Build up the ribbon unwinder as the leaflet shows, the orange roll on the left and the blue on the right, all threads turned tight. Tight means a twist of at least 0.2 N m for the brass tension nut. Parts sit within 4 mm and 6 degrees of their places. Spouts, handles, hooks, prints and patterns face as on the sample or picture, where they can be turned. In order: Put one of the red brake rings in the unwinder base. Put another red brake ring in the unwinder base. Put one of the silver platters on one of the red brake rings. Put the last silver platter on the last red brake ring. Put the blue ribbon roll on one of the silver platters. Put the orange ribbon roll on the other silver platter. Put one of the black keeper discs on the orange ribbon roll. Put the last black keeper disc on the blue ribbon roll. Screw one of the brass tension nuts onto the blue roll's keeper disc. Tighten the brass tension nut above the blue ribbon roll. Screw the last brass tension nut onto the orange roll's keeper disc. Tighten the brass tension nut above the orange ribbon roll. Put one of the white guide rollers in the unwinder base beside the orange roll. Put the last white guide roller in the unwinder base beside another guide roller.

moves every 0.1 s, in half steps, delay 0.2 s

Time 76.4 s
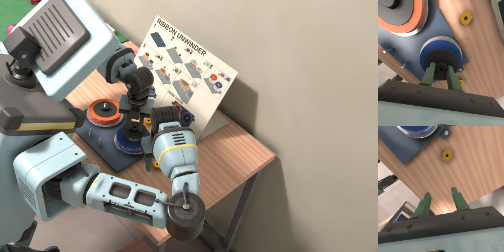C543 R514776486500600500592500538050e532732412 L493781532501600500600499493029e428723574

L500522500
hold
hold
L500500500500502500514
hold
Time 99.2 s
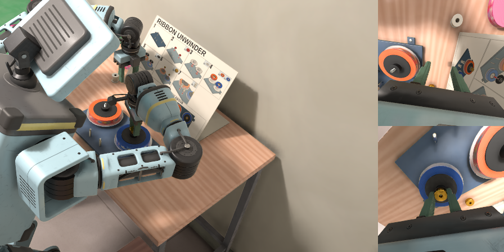C543 R492783531500600500468500595028e530737465 L480775595501600501577499564050e403722596

R498500502500612500500
R498500502500612500500e498496504
R498500502500614500500
R498500502500614500500
R498500502500612500500e498496504
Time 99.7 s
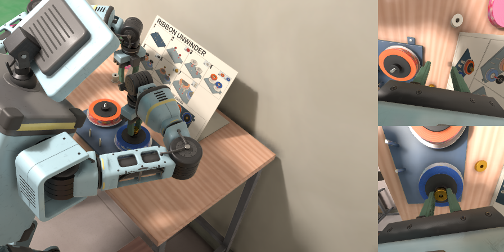C543 R492783531500600500565500576028e530737465 L480775595501600501577499564050e403722596

R500500502500612500500
R500500502500612500500
R500500502500612500500e500496500
R500500502500614500500
R500500502500614500500
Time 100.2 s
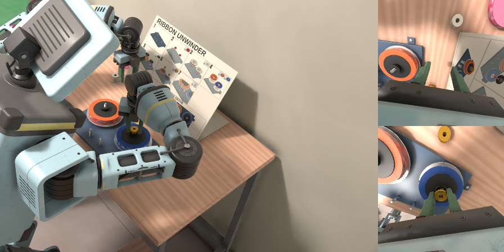C543 R492783531500600500598500482028e530737465 L480775595501600501577499564050e403722596

R500500502500614500500e498498504
R500500502500614500500
R500500502500606500500
R500500502500570500500
hold
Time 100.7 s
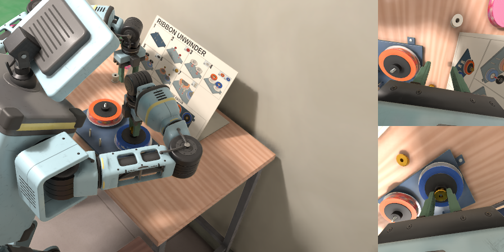C543 R492783531501600500535500406028e530736465 L480775595501600501577499564050e403722596

hold
R502500502500506500500
R502500502500506500513 L500500500500498500500
L502502498500492500500
R500498500 L506504494500486500500
